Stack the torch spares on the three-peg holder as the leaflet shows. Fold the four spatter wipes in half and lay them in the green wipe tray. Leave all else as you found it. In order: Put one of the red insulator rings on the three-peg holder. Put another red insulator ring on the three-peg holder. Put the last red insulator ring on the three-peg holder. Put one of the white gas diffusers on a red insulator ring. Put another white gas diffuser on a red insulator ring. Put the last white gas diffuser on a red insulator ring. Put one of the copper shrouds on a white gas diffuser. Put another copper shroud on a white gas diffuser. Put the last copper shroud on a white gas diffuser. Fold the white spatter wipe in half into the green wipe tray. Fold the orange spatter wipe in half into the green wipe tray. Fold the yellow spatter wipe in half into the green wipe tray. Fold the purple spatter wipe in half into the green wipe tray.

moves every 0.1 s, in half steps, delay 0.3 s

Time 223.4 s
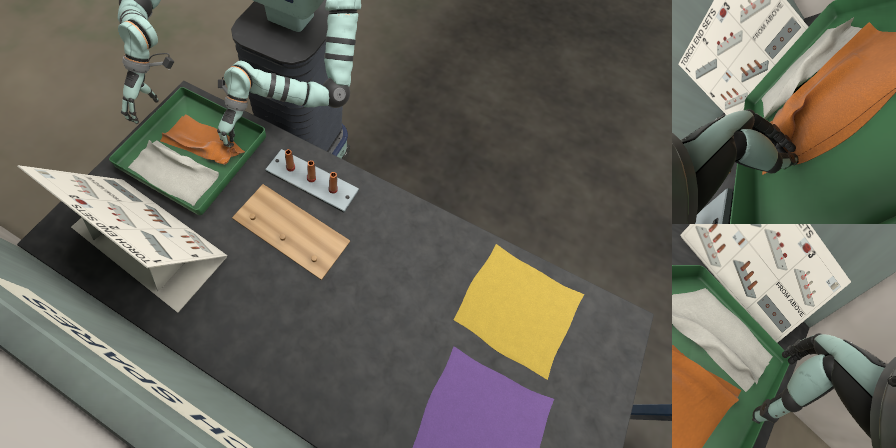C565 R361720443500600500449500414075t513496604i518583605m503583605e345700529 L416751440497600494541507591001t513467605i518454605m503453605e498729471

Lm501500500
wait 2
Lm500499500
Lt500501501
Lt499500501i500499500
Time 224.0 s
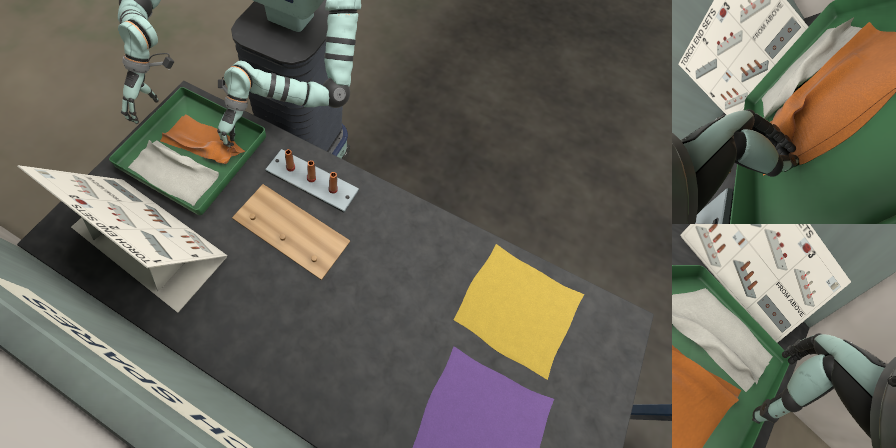C565 R361720443500600500449500414075t513496604i518583605m503583605e345700529 L416751440497600494541507591003t513469604i518454605m504454605e498729471

hold
L500498502498498500500
Lm500499501
L502496502498496500500
L503492504496494501500t500500499
L501490504494494503500m500500499
L499490504494494503500t500499499m500501499
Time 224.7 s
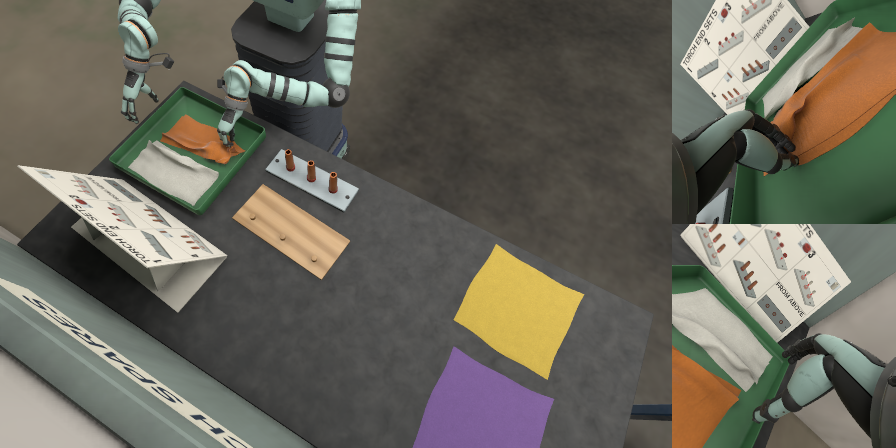C565 R361720443500600500449500414075t513496604i518583605m503583605e345700529 L415751440497600493540508591003t512469605i518453605m504453605e498729471

L499490504494492503500
L497492505496492501500
L494496503496490501500
L492498503496490501500
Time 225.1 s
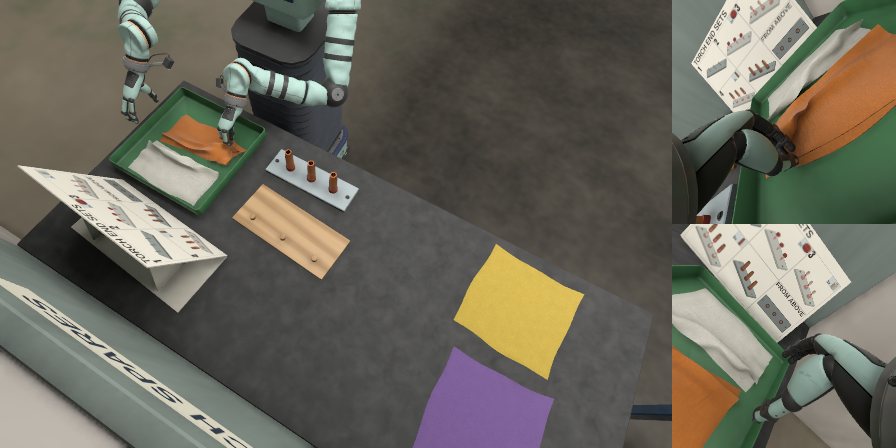C565 R361720443500600500449500414075t513496604i518583605m503583605e345700529 L415749440496599489535512593003t512469604i518453605m504453605e497730473

L492498503496490501500
L495496505496492501500
L495496505496492501500
L492498503498490500500
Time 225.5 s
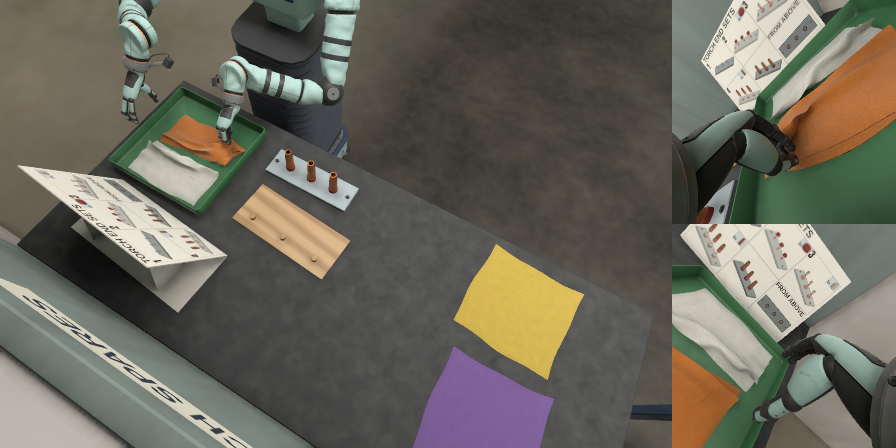C565 R361720443500600500449500414075t513496604i518583605m503583605e345700529 L414749440496599486528515595003t512469604i518453605m504454605e494732475

L494496503498490500500
L494496503496490503500
L494498503496490503500
L494500503496490501500
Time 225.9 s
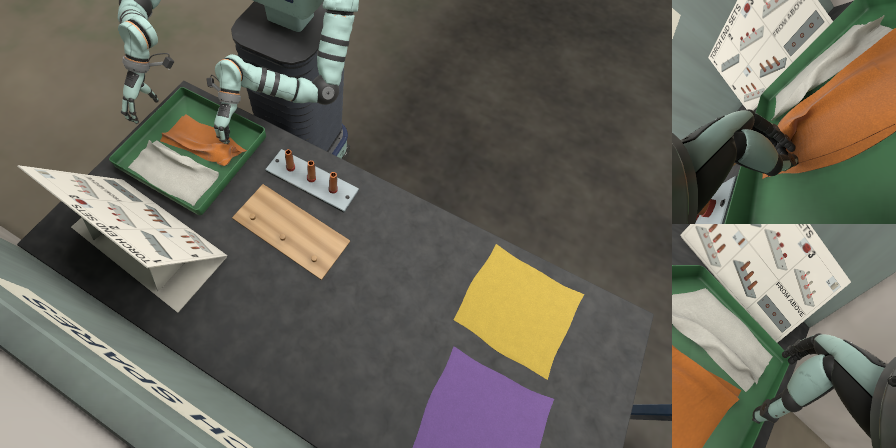C565 R361720443500600500449500414075t513496604i518583605m503583605e345700529 L412749441497599484522516596003t512469604i518453605m504454605e490733477

L494502503496492501500
L496504503498492500500
L498504502498492500500
L500504502498494500500e495496497
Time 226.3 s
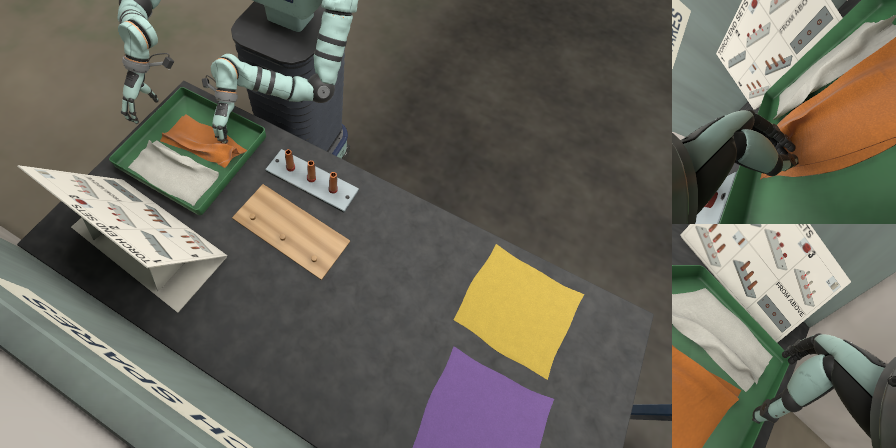C565 R361720443500600500449500414075t513496604i518583605m503583605e345700529 L411749441497598481513519597003t512469604i518453605m504454605e487734480

L500502502
L500502500500498500500t501501500
L500502500500498500500t501496499i500504499m500501500
Lt502491497i499507497m500503499
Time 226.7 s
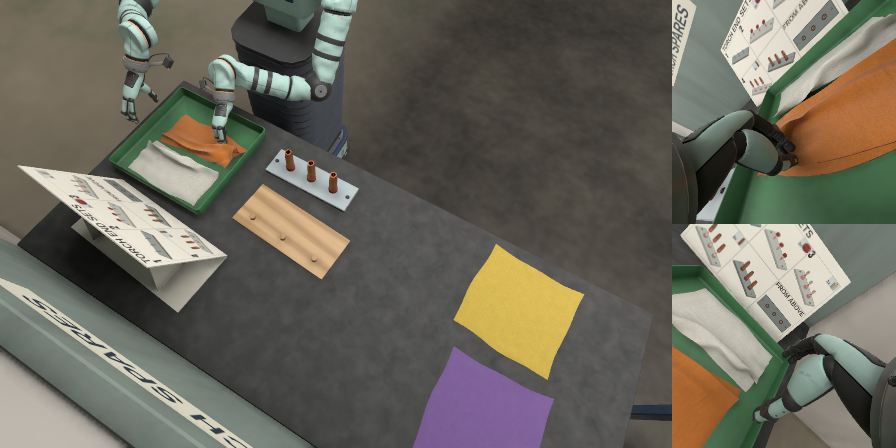C565 R361720443500600500449500414075t513496604i518583605m503583605e345700529 L410751441498598479509521597002t512468604i518453605m504454605e485734481

Lt502486495i499510496m500505498
Lt500504502i500498501m500499501
Lt501507503
Lt501508503m500497501
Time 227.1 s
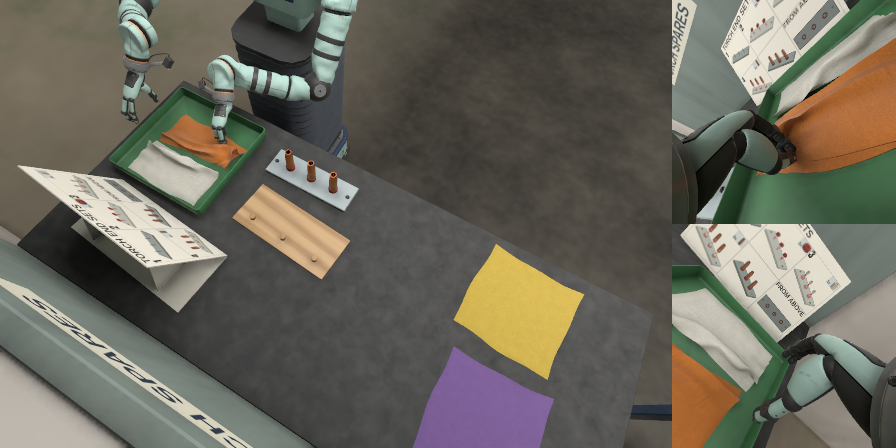C565 R361720443500600500449500414075t513496604i518583605m503583605e345700529 L410751441498598479508521598000t512464603i517456604m504455605e484733481

Lt501508502
L502500500502500500500t501513502i500495500m500495500
L502500498506500499500t501520501i500490500m500490500
L501500496510500499500t501527500i500485500m500485500
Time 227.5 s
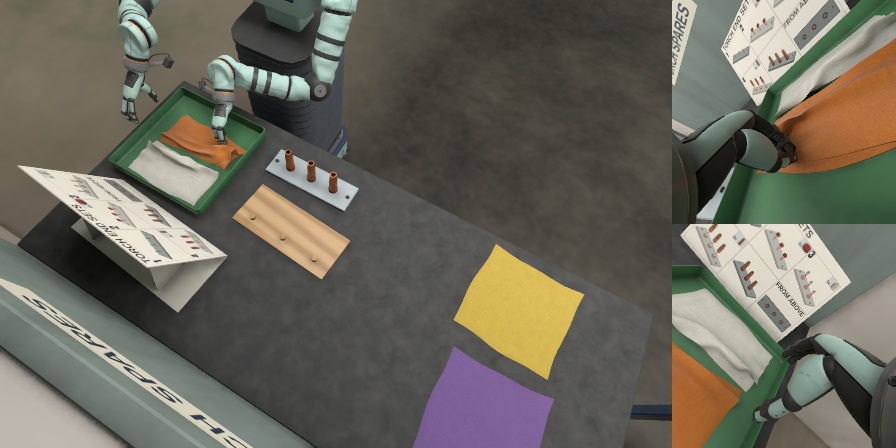C565 R361720443500600500449500414075t513496604i518583605m503583605e345700529 L410751441498598479508521598000t513465604i518454606m504454605e484733481

L501502496510500501500t500534498i500482500m500482500
L502502498508500501500t500538496i500481500m500482500
L502504498506500499500t500540494i500481500m500481500
L499506496504500499500t503538491i500481500m500481500
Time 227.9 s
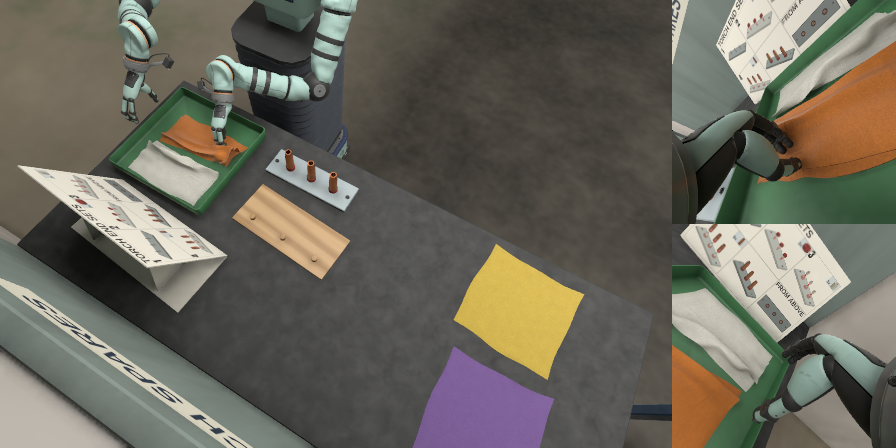C565 R361720443500600500449500414075t513496604i518583605m503583605e345700529 L410750440499599484507516598023t514478604i518443606m504442605e483733481

L499504496504500499500t502528490i500485499m500486500
L502500498i500491499
L502498498500500500500t498504498i500499500m500500499
L501496496500500500500t497484507i500506502m500505500
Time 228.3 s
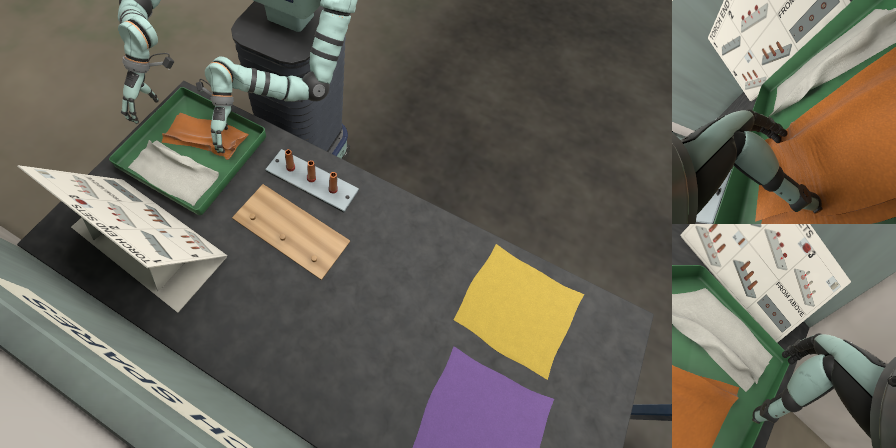C565 R361720443500600500449500414075t513496604i518583605m503583605e345700529 L409751439499599489507511599080t515519599i518419606m504420606e482733480

L501496496502500500500t497471509i500514502m500509500
L501498496t498489504i500499499m500497500
Lt499491503i500497499m500501500
L501502496500500500500t500484503i500502500m500506500
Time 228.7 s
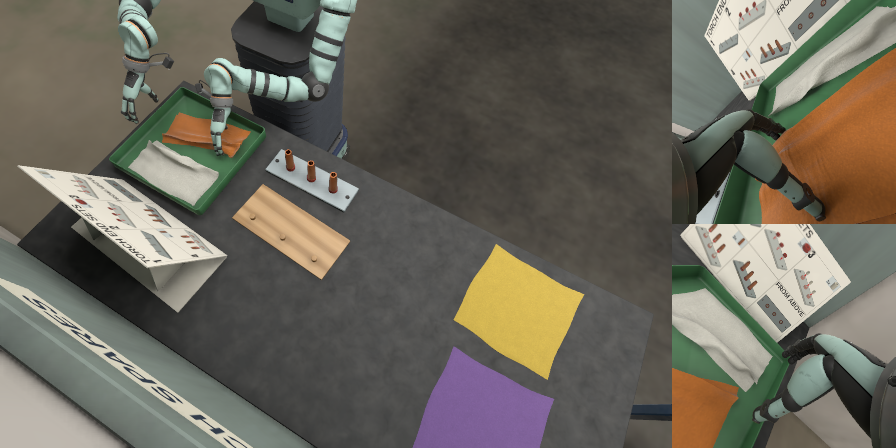C565 R361720443500600500449500414075t513496604i518583605m503583605e345700529 L409751439499600491507509599080t515521599i518415606m504417605e482732480

Lt500482504i500508501m500510500
L503500495500500500500t500487503i500506501m500506500
L503502495t501494501i500500499
L501504496500500500500t500499500i500497499
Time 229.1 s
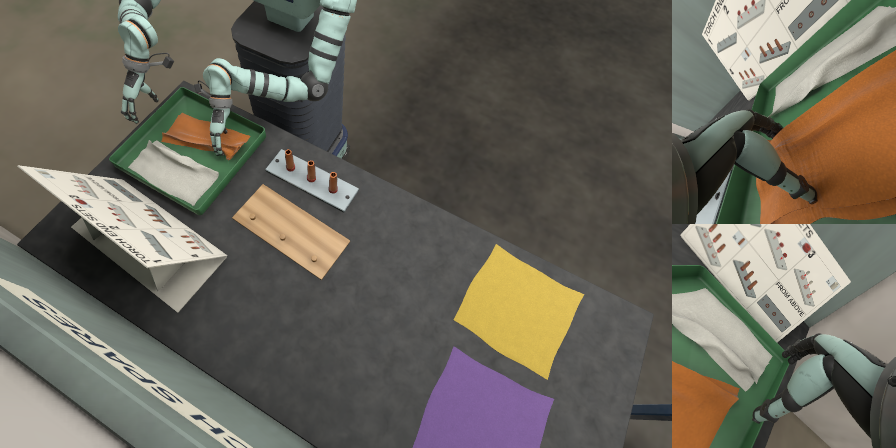C565 R361720443500600500449500414075t513496604i518583605m503583605e345700529 L409751438499600492508508599071t512506605i518421607m504423605e481732479

L501502494t500501500i500496499m500499500
Lt501501500
L503502495
L503502495t501500500i500499500
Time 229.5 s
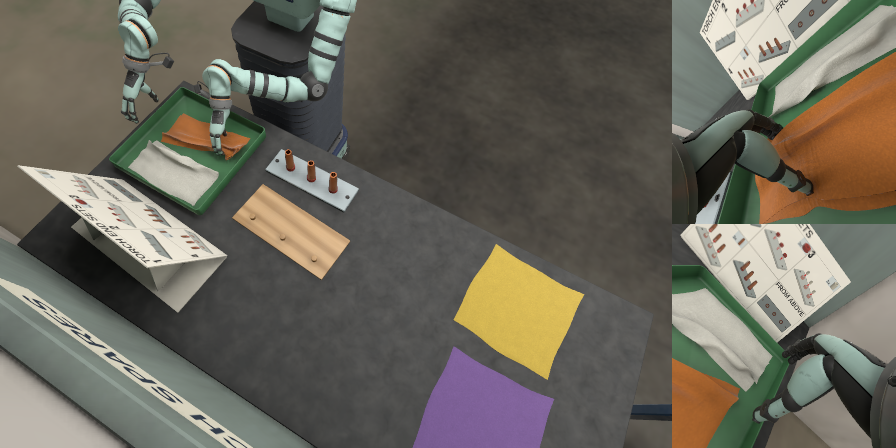C565 R361720443500600500449500414075t513496604i518583605m503583605e345700529 L409750437499600494508506600063t512501606i518423606m504427605e481731479

L501500496i500499500m500499500
L501500496500500500500t500499500
Li500499500
L502500498
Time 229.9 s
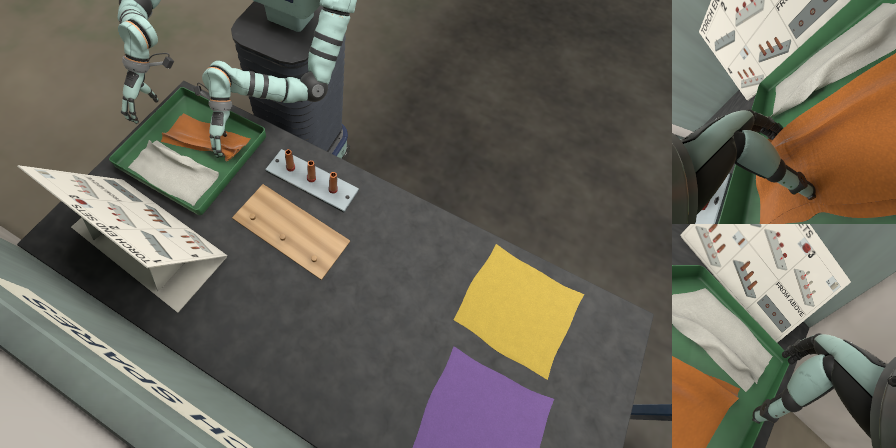C565 R361720443500600500449500414075t513496604i518583605m503583605e345700529 L409751436499600494508506600068t513504605i518421606m504426605e481731478

L501500496
hold
L502500498
hold
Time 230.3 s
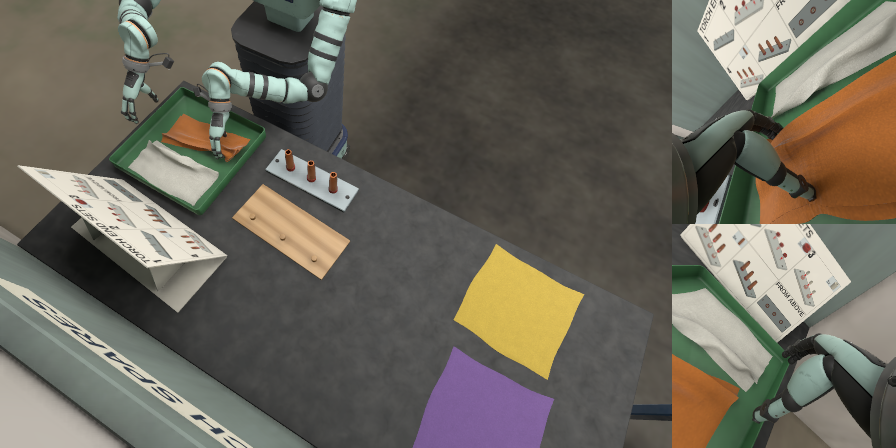C565 R361720443500600500449500414075t513496604i518583605m503583605e345700529 L409751434499600494508506600071t512506604i518419606m504425605e481731478

hold
Lt500498500
hold
hold
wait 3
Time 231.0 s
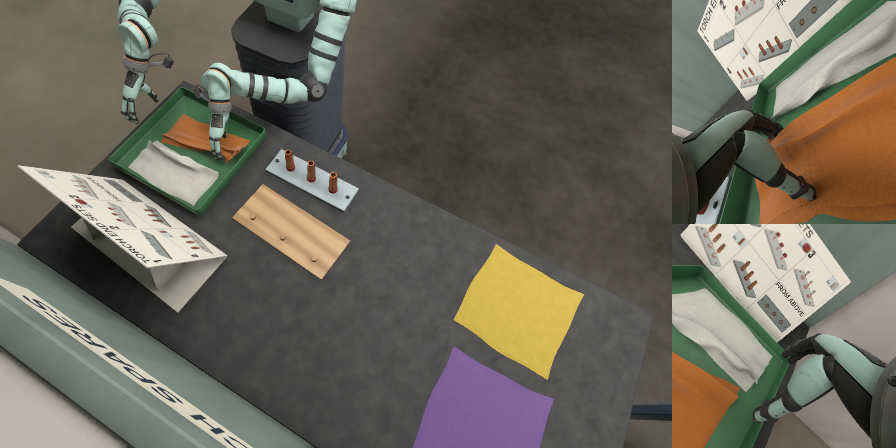C565 R361720443500600500449500414075t513496604i518583605m503583605e345700529 L409751434499600494508506600071t512506604i518419606m504425605e481730477

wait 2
L500492500e500492488
L501484496e501486482
L501474492500504500500e503482475
L501464492500508500500t500502500i500495499m500489500e503480475
L501462492500510500500e501484480
L501464490500510500500
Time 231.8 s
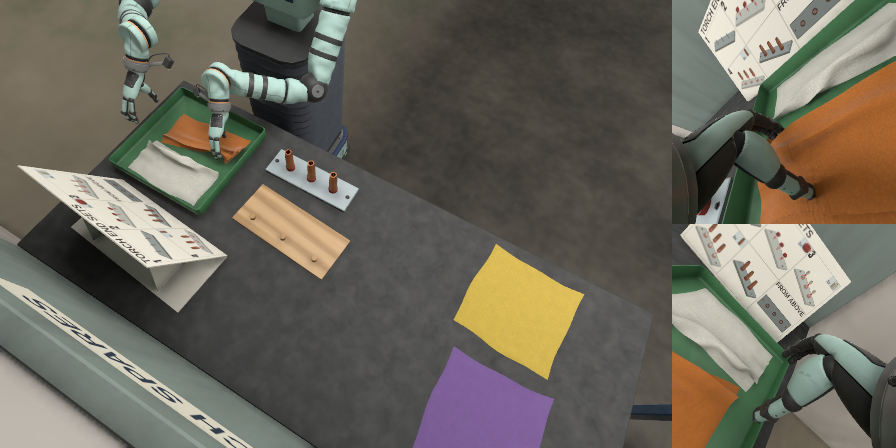C565 R361720443500600500449500414075t513496604i518583605m503583605e345700529 L409749433500600494508506600070t512505604i518419606m504425605e481729475

L501472492500510500500
L501478494500508500500
L502486498
hold
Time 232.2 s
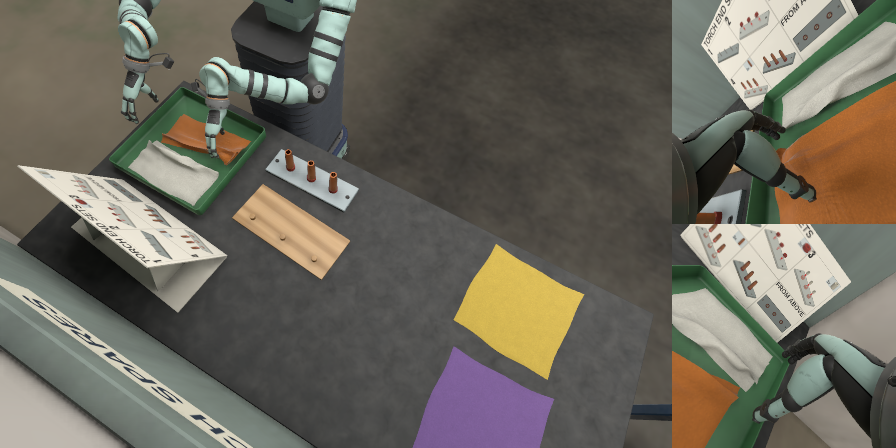C565 R361720443500600500449500414075t513496604i518583605m503583605e345700529 L409742431499600494514506599079t512507604i518415605m503415606e482726471

hold
hold
hold
hold
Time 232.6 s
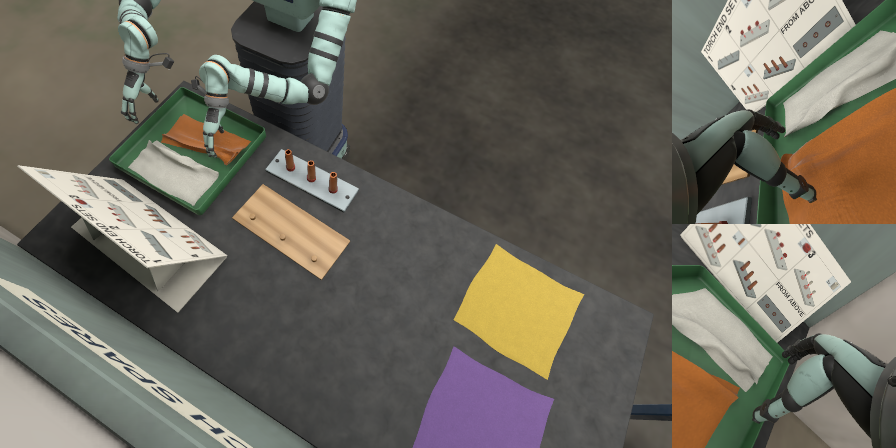C565 R361720443500600500449500414075t513496604i518583605m503583605e345700529 L409740430499600494518506598080t512507604i518415605m503414605e482725470

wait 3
L499488496502504500500t500498501i500502501
L498476488502508500500t500491502i500506501m500502500
L499464478502514500500t500498500i500502500
L498452472504518499500t501493501i500505501m500502500
L498448470504522499500t501482501i499511501m500506500
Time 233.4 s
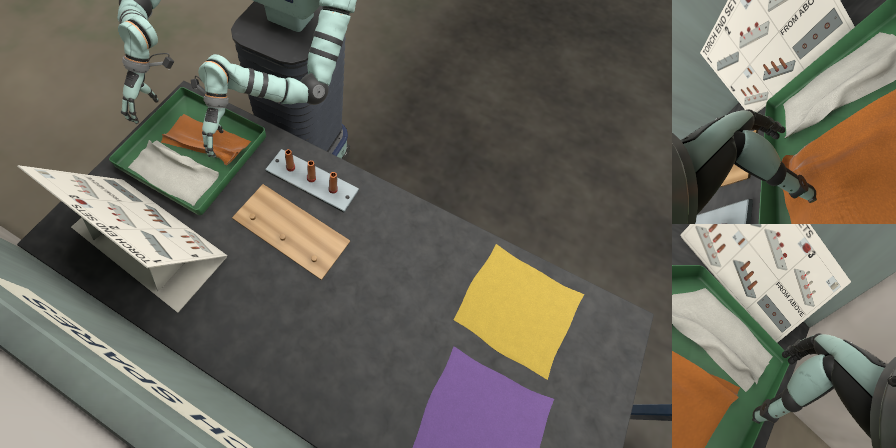C565 R361720443500600500449500414075t513496604i518583605m503583605e345700529 L409739429499600495519505598079t512507604i518415605m504414605e482724469

L499448468504522499500t501471500i499519501m500510500e505458463
L500450472504522499500t501476499i499515500m500508500
L503454475502520500500t500515498i500491499m500497500
L503466481500516500500t500525498i501483498m500493500
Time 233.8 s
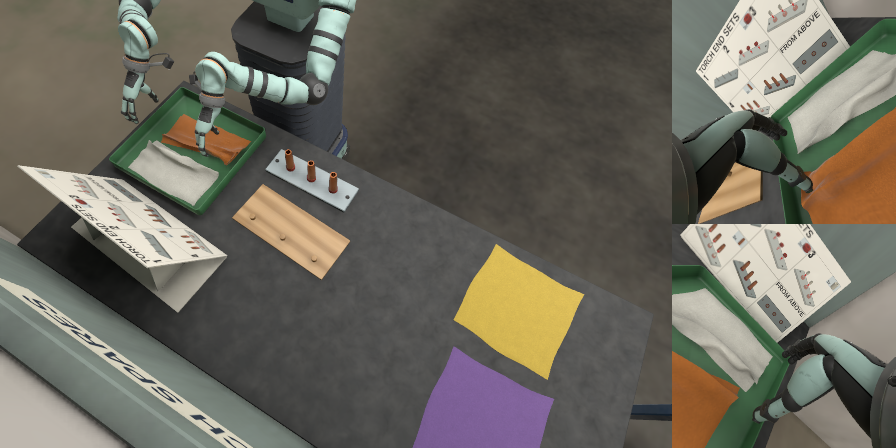C565 R361720443500600500449500414075t513496604i518583605m503583605e345700529 L408729422500600498534502594059t513493607i517424607m504419605e481718464

L502476488500510502500
hold
L502494502500502500500
Li500499500
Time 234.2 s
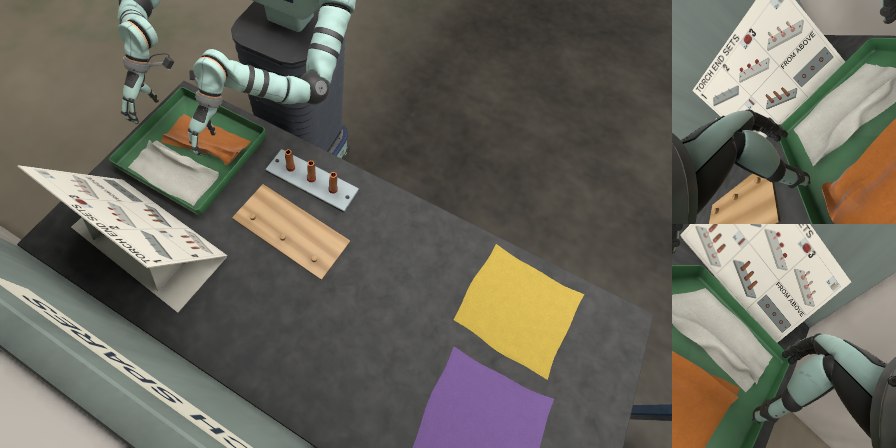C565 R361720443500600500449500414075t513496604i518583605m503583605e345700529 L408721417500600500546500589064t513497606i517421606m504419605e482711458

hold
hold
B500502500
B500506500
B500511500
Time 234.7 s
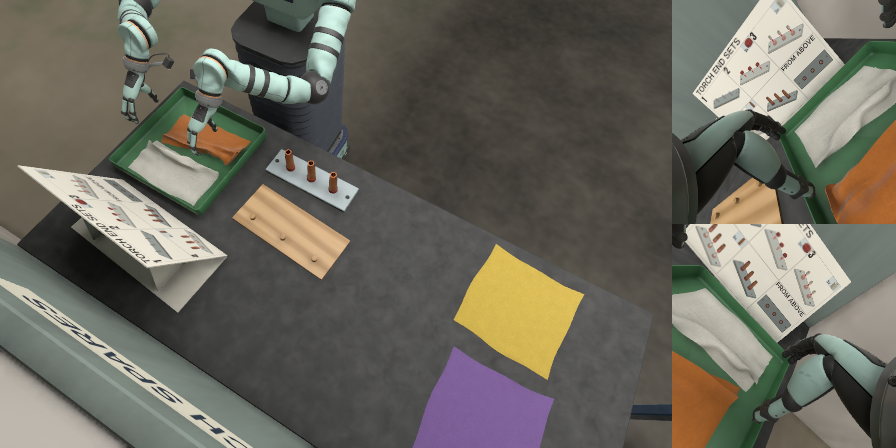C565 R361720443500600500449500414075t513496604i518583605m503583605e345700529 L408720417500600500548500588074t513504604i518417605m503417605e483710457

L506498499 B499516500
B499520500
B499525500
B499529499
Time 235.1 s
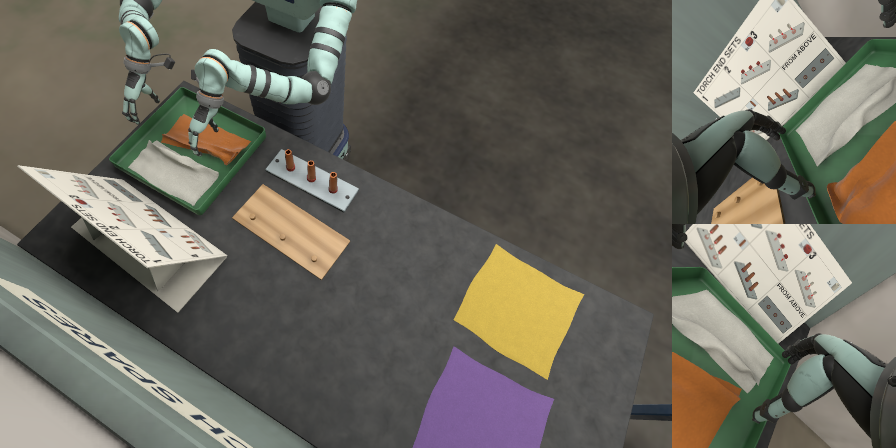C565 R363720442500600500449500414075t513496604i518583605m503583605e347700527 L409720416500600500548500588074t513504604i518417605m504417605e485710456

B499533499
B499537500
B499541500
R504496501 B499544500
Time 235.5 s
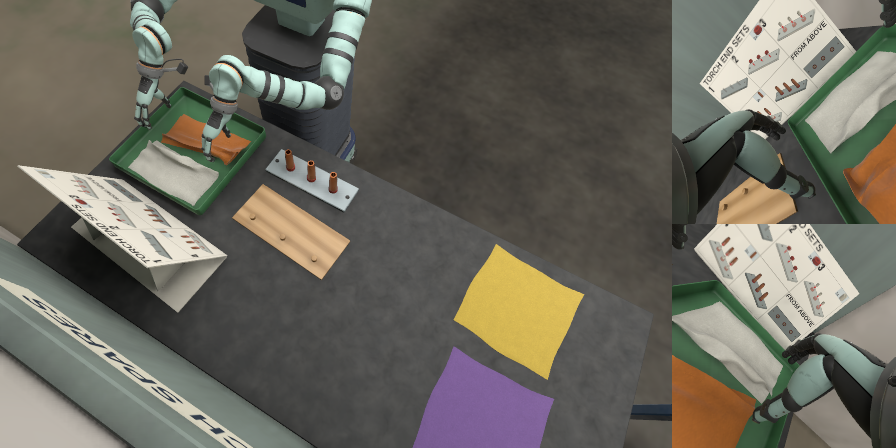C565 R373720437500600500449500414075t513496604i518583605m503583605e357700523 L419720411500600500548500588074t513504604i518417605m503417605e494710451

B499548500
B499551499
B499555499
B498558500
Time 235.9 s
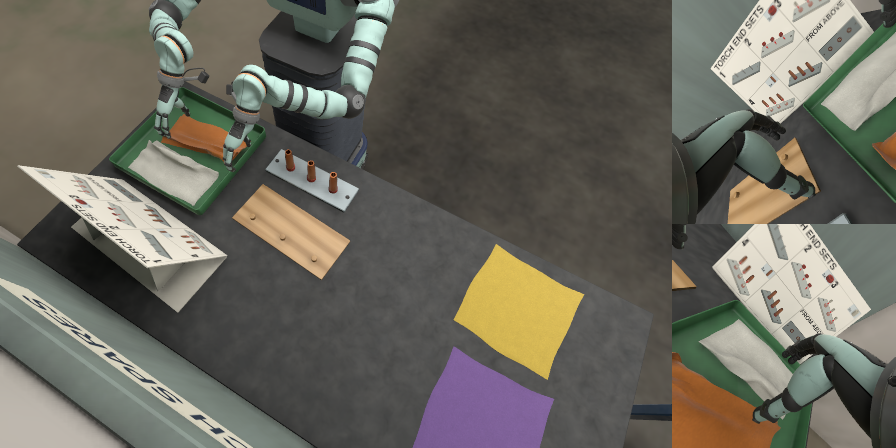C565 R388720429500600500449500414075t513496604i518583605m503583605e373700515 L435720403500600500548500588074t513504604i518417605m504417605e510710443

B498560500
B498562499
B498565499
B498567500
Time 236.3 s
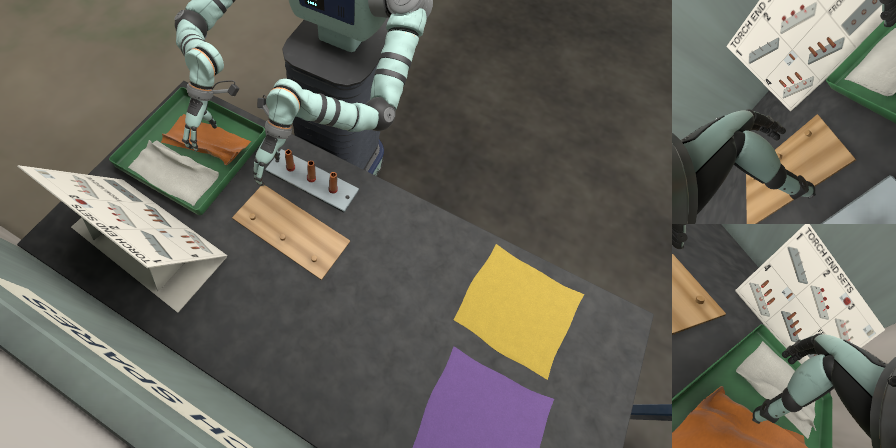C565 R407720420500600500449500414075t513496604i518583605m503583605e394700504 L453720393500600500548500588074t513504604i518417605m503417605e532710432

B498569500
B498571499
B498572499
B498572499
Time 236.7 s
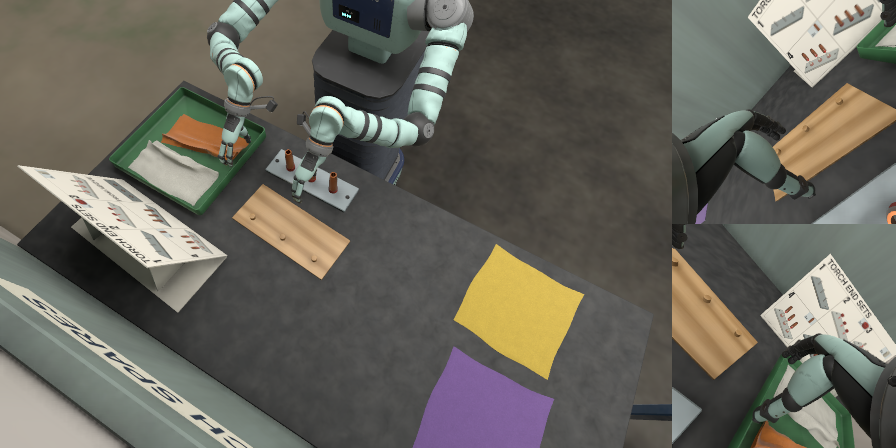C565 R435720406500600500449500414075t513496604i518583605m503583605e420700491 L482720379500600500548500588074t513504604i518417605m504417605e557710419

B498573500
B498574500
B498574499
B498573499
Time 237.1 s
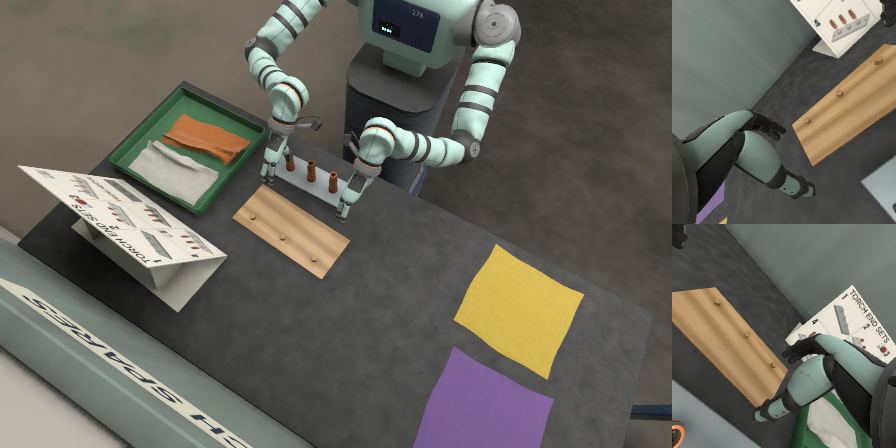C565 R464720391500600500449500414075t513496604i518583605m503583605e448700477 L510720364500600500548500588074t513504604i518417605m503417605e585710404

B498573499
B498572500
B498571500
B498570499
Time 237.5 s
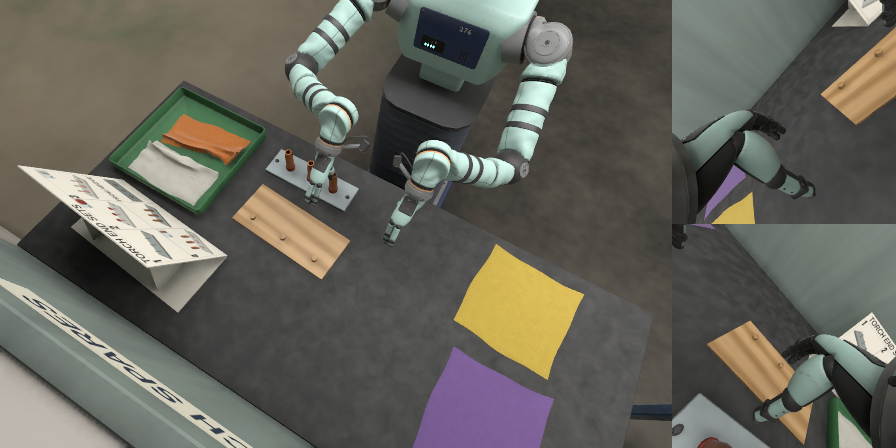C565 R493720376500600500448500414075t513496604i518583605m503583605e477700462 L539720349500600500549500587074t513504604i518417605m504417605e614710389

B499569499
B499566499
B498564500
B498562500
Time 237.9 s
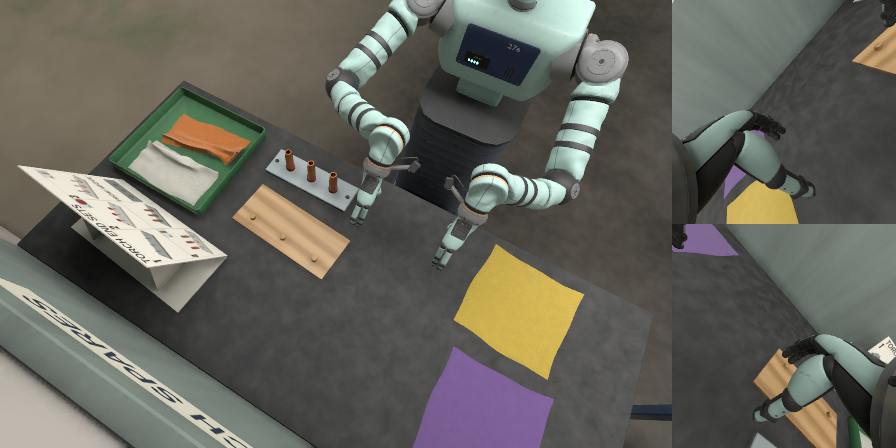C565 R521720362500600500448500414075t513496604i518583605m503583605e506700448 L567720335500600500549500587074t513504604i518417605m504417605e642710375

B498560499
B498556499
B498553500
B499550500
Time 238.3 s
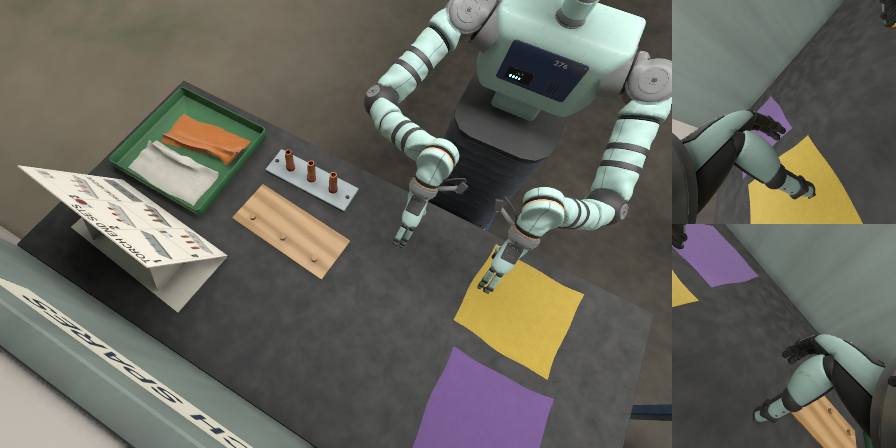C565 R546720348500600500448500415075t513496604i518583605m503583605e531700434 L593720321500600500549500587074t513504604i518417605m504417605e668710361

B499547499
B499543499
B499539500
B499536500
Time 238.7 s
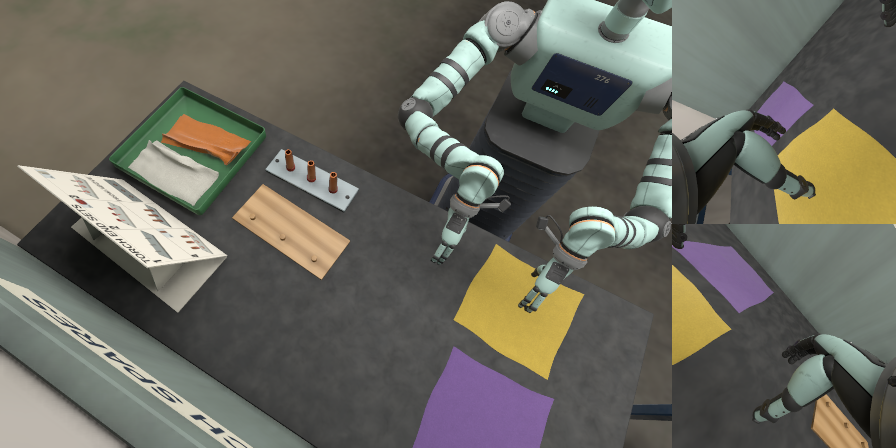C565 R565720339500600500448500415075t513496604i518583605m503583605e553700423 L612720312499600500549500587074t513504604i518417605m504417605e689710350

B499532500
B499527500
B499522500
B500518500
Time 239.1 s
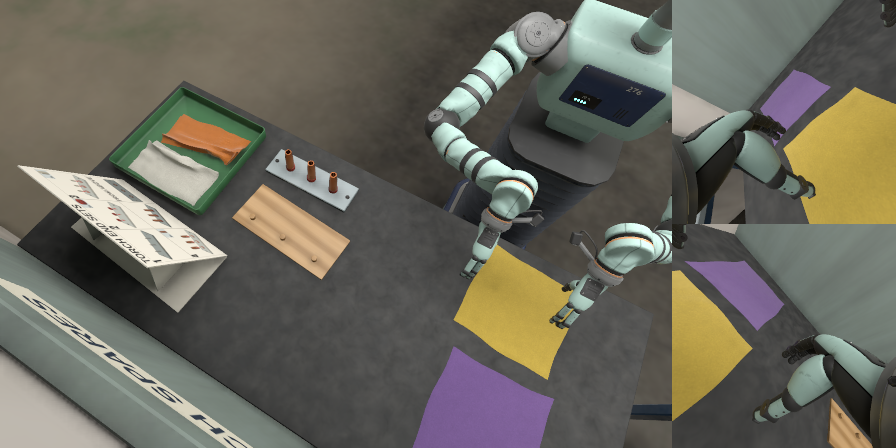C565 R583720329500600500448500415075t513496604i518583605m503583605e568700415 L630720302500600500549500587074t513504604i518417605m504417605e705710342

B500514500
B500510499
hold
hold
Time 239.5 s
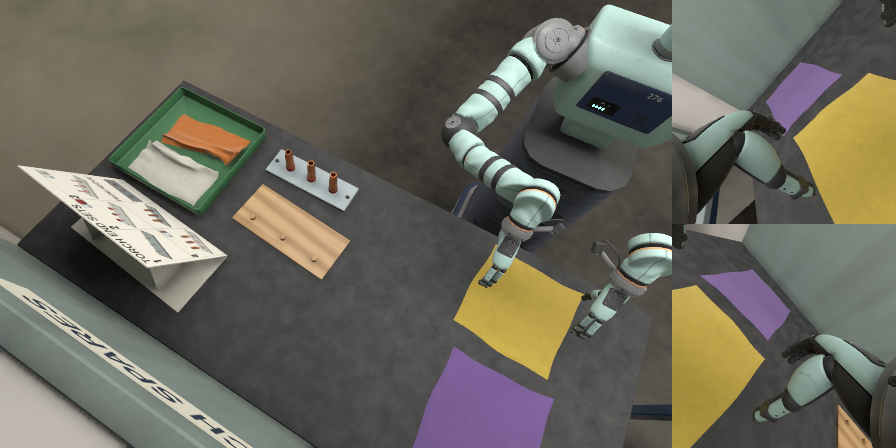C565 R593720324500600500448500415075t513496604i518583605m503583605e578700410 L639720297499600500549500587074t513504604i518417605m504417605e714710337

hold
hold
hold
hold
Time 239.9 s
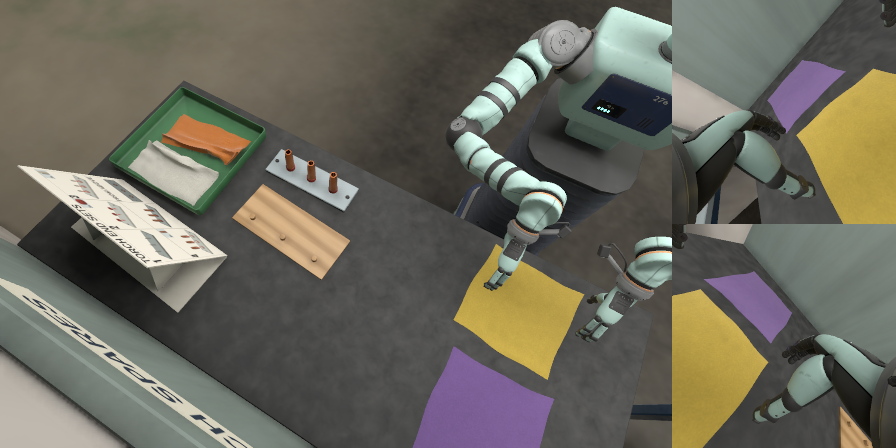C565 R595720323500600500448500415075t513496604i518583605m503583605e580700409 L641720296499600500549500587074t513504604i518417605m504417605e716710335

hold
hold
hold
R503502504 L502502502
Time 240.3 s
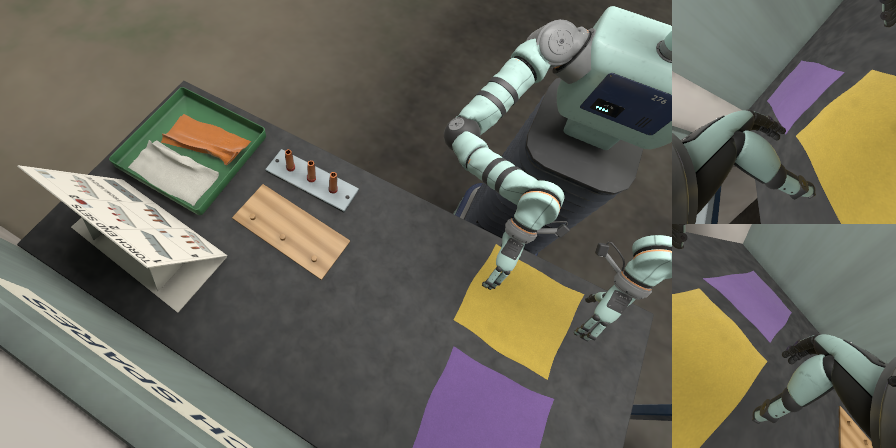C565 R594720323500600500448500415075t513496604i518583605m503583605e580700409 L641720296500600500549500587074t513504604i518417605m503417605e716710335

R505510503 L502510502
R505520503500502500500 L504520501500502500500
R507528505 L506528501498504500500
R509536507498502500500 L506538501498504500500
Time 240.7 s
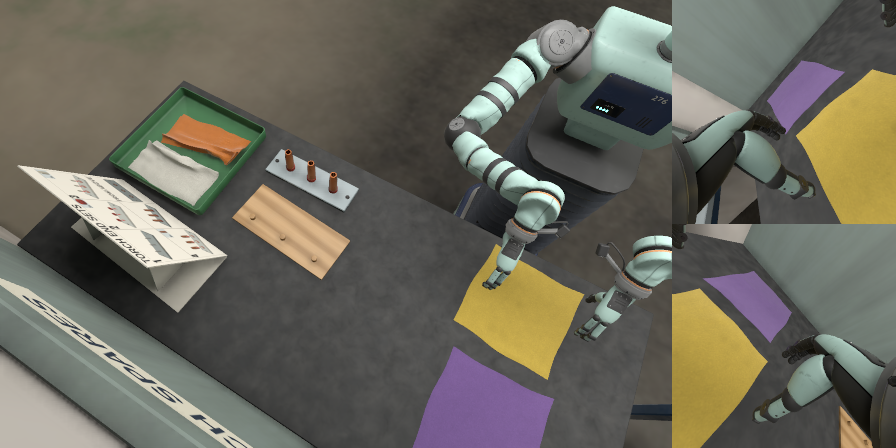C565 R594721324500600500448500415075t513496604i518583605m503583605e580700409 L641720296500600500549500587074t513504604i518417605m504417605e716710335

R509542507 L506544501500504500500
R509546507498502502500 L506546501500506500500
R509546507498504502500 L506546499498506502500
R511544507 L506546499498504502500
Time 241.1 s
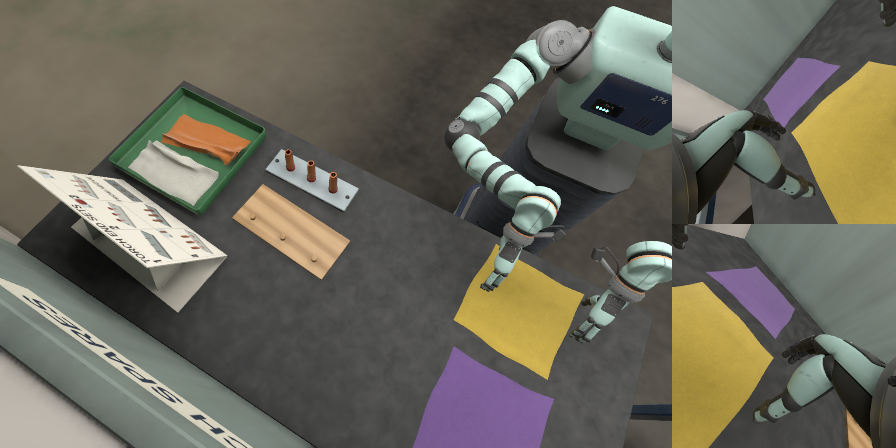C565 R596727324500600500447500415075t513496604i518583605m503583605e581704411 L642727296500600499551501586074t513504604i518417605m504417605e719713337

R511546507500502500500 L506546501498504500500
R507546505500504500500 L506546501500504500500
R505546505 L504544501
R505540503 L502540502500502500500
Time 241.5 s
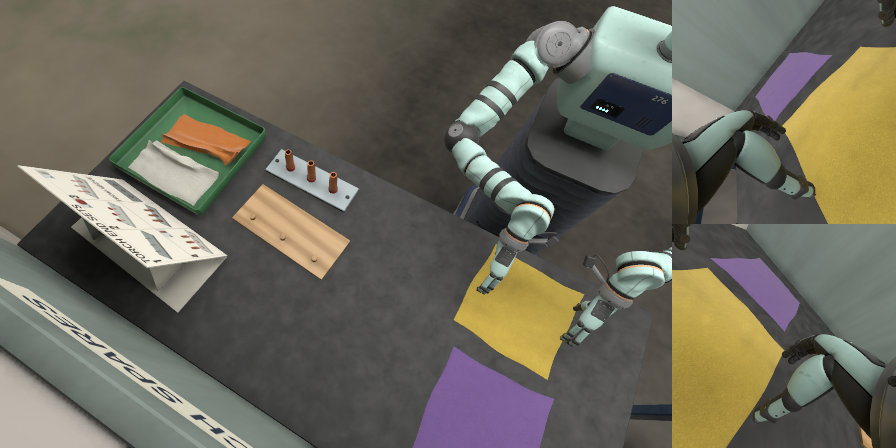C565 R598738325499600499445499416075t513496604i518583605m503583605e583709413 L642738296499600499554502584074t513504604i518417605m504417605e723717339

R502534502498500500500 L500534502
R502522502 L500522502
R500512502 L500512502
R500504502 L502504502
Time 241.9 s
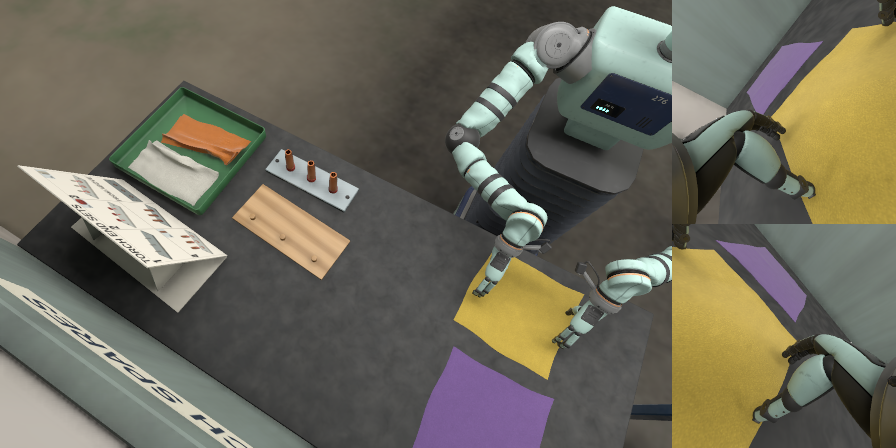C565 R599748326499600499444499417075t513496604i518583605m503583605e585714415 L643748295499600499556501583074t513504604i518417605m504417605e725720341

hold
Lt500501500
hold
R500500502 Lt499501500
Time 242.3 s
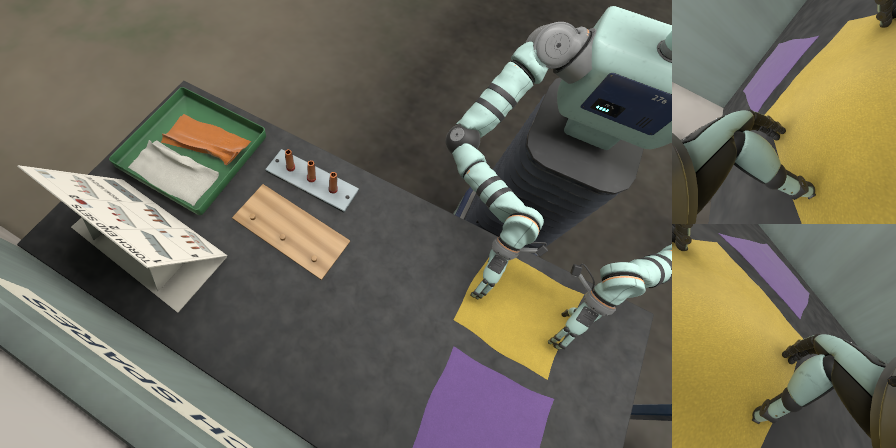C565 R599752326499600498444498417075t513496604i518583605m503583605e586715416 L643752295499600499557502582074t513504604i518417605m503417605e726721342

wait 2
Rm500500501 Lt499502500
hold
Rt500502500i500497500m500497500 Lt499499500i500503500m500502500
Rt500505500i500494500m500495500 Lt500497500i500506500m500505500
Li500506500
Rt500506500i500494500m500495500 Lt500496500i500506500m500505500
Rt500507500i500494500m500495500 Lt500495500i500506500m500505500
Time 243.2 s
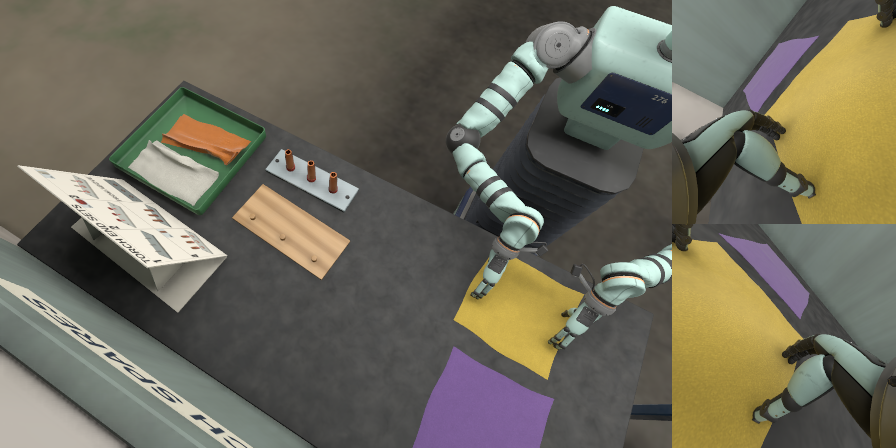C565 R599752326499600498444498417075t513496604i518583605m504583605e586715416 L643752295499600499556501583074t513503605i518417605m503417605e725721341

Rt500507500i500494500m500495500 Li500506500m500505500
Rt500505500i500494500m500495500 Lt500494500i500506500m500505500
Rt500502500i500494500m500495500 Lt500494500i500506500m500505500
Ri500494500m500495500 Lt500493500i500506500m500505500
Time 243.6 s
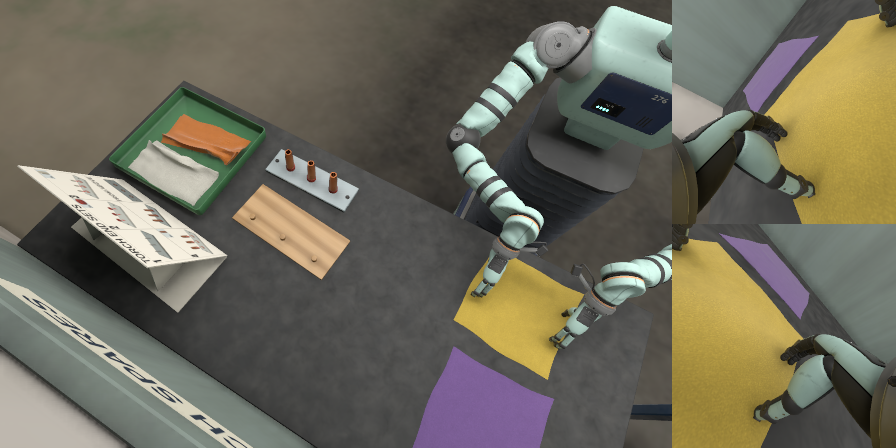C565 R599752326499600498444498417068t513498604i518575605m504580605e586715416 L643752296499600499557501582068t513503604i518425605m503420605e725721342

Ri500495500m500495500 Lt500493500i500505500m500505500
Ri500495500m500495500 Lt500493500i500505500m500505500
Ri500495500m500495500 Lt500493500i500505500m500505500
Ri500495500m500495500 Lt500492500i500505500m500505500
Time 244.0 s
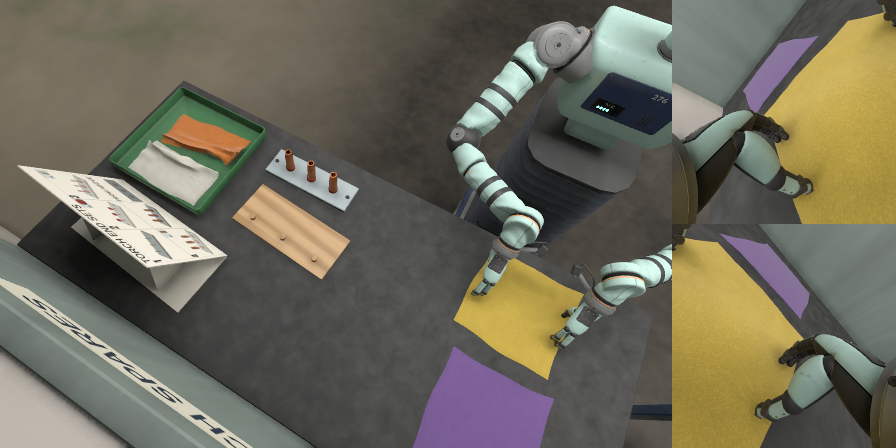C565 R599752326499600499444498417060t513500604i518568605m504577605e586715416 L643752296499600499557502582060t513500604i518432605m504423605e725721342

Ri500495500m500495500 Li500505500m500505500
Ri500495500m500495500 Lt500492500i500505500m500505500
Ri500495500m500495500 Li500505500m500505500
Ri500495500m500495500 Lt500493501i500505500m500505500
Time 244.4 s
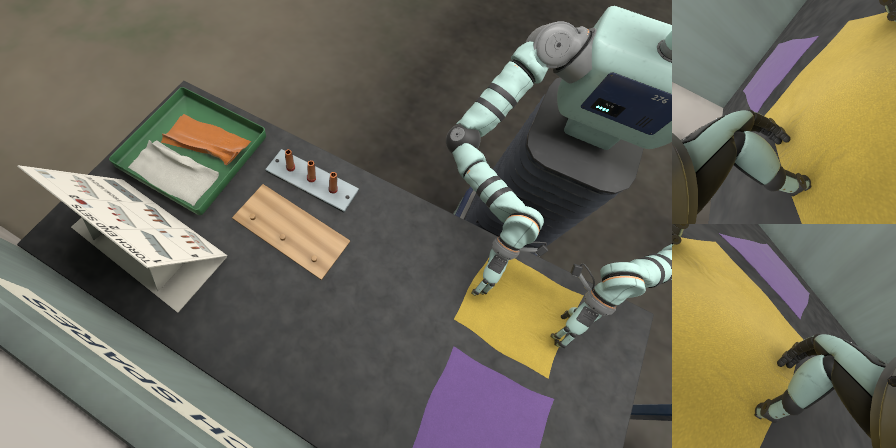C565 R599752326499600498444498417057t513499604i518563605m504574605e586715416 L643752295499600499557502582052t513496604i518436605m504427605e725721341

Ri500495500m500495500 Lt500493501i500505500m500505500
Ri500494500m500495500 Li500506500m500505500
Ri500498499m500495500 Lt500495500i500506500m500505500
Rm500495500 Li500506500m500505500
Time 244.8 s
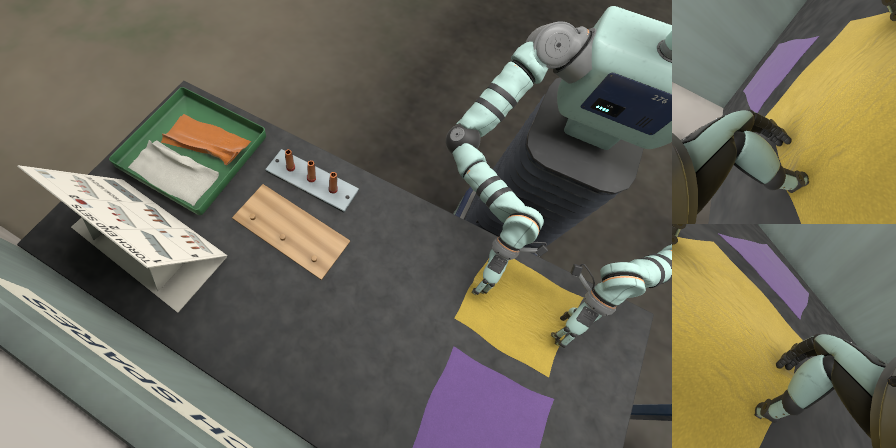C565 R599752326499600498444498418053t513500604i518560606m504569605e586715416 L643752295499600499557502582044t512492604i518440606m504431605e725721341

Rm500495500 Li500507500m500505500
Rm500495500 Lt500501500i500508499m500505500
Ri499501501 Lt500501500i500503499m500505500
Rt500507501i499499500m500498500 Lm500505500
